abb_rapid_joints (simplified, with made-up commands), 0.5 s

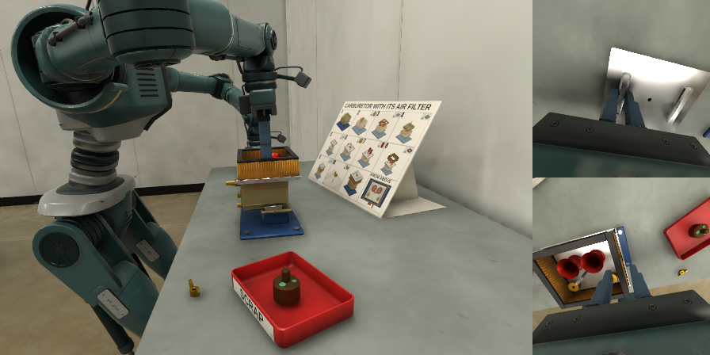R joints 91 53 -87 122 -89 92 -110, 387 -191 188, 3 1 -100, -2 -100 -1, 30. L joints 84 49 -110 113 -104 69 -112, 388 199 23, 0 0 -100, 0 -100 0, 13. Torso joints 399. Base. Camera 342 -826 295, 6 97 -25, 100 -8 -5
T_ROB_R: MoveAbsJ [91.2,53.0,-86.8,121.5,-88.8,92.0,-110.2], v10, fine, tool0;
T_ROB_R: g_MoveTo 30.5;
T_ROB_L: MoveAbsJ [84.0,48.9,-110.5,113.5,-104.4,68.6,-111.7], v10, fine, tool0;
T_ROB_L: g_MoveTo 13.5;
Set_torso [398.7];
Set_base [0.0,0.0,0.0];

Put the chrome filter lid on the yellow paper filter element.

T_ROB_R: MoveAbsJ [87.9,71.8,-87.1,132.4,-91.0,90.3,-91.3], v200, fine, tool0;
T_ROB_L: MoveAbsJ [86.1,49.4,-109.2,115.1,-102.1,70.9,-111.6], v40, fine, tool0;
T_ROB_L: g_MoveTo 0.3;
